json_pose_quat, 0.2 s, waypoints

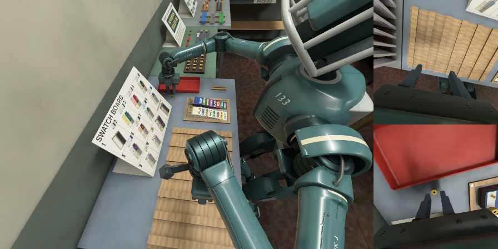R 550 -302 843, 0 0 -100, -100 1 0, 24. L 329 290 1031, -1 0 -100, -1 -100 0, 66. Base. Camera 331 442 1515, 12 -60 -79, -99 -12 -5
{"right": {"position": [0.550, -0.302, 0.843], "rotation": [0.001, 0.704, -0.710, -0.001], "gripper": 0.024}, "left": {"position": [0.329, 0.290, 1.031], "rotation": [0.000, 1.000, -0.005, -0.003], "gripper": 0.066}, "base": [0.000, 0.000, 0.000]}

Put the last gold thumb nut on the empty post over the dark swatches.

{"right": {"position": [0.554, -0.304, 0.829]}}
